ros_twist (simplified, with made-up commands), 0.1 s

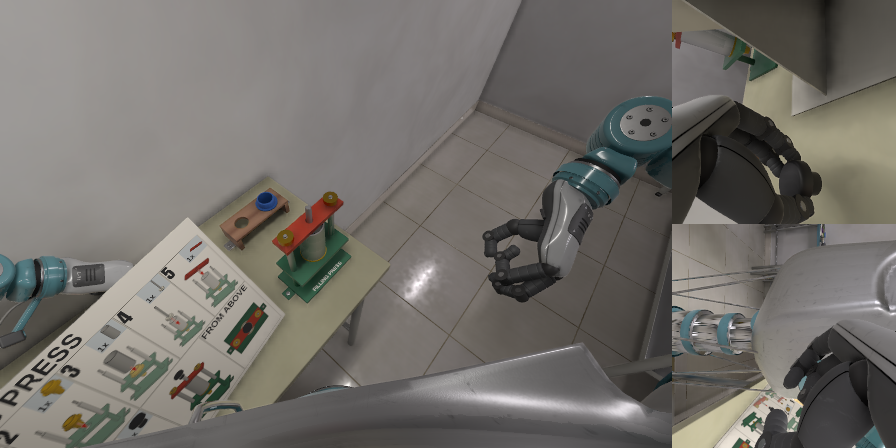R 255 -250 253, 19 63 -75, -94 34 5, 13, tips 17 27 106, 17 67 108, 6 43 74. L 423 337 71, 40 1 -91, -3 100 0, 28, tips 14 -24 124, 25 -68 125, 6 -68 125. Base. Camera 111 -13 623, 56 -10 -82, -18 -98 0

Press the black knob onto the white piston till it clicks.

right_twist: {linear: {x: 0.000, y: 0.000, z: 0.000}, angular: {x: 0.00, y: 0.00, z: 0.00}}
right_gripper: {position: 0.014}
right_thumb: {thumb_x: 0.000, thumb_y: 0.000, thumb_z: 0.000}
right_index: {index_x: 0.000, index_y: 0.000, index_z: 0.000}
right_middle: {middle_x: 0.000, middle_y: 0.000, middle_z: 0.000}
left_twist: {linear: {x: 0.008, y: -0.034, z: 0.232}, angular: {x: 0.01, y: 0.00, z: 0.18}}
left_gripper: {position: 0.014}
left_thumb: {thumb_x: 0.010, thumb_y: -0.002, thumb_z: -0.011}
left_index: {index_x: 0.000, index_y: 0.000, index_z: 0.000}
left_middle: {middle_x: 0.000, middle_y: 0.000, middle_z: 0.000}
cmd_vel: {linear: {x: 0.000, y: 0.000}, angular: {z: 0.00}}
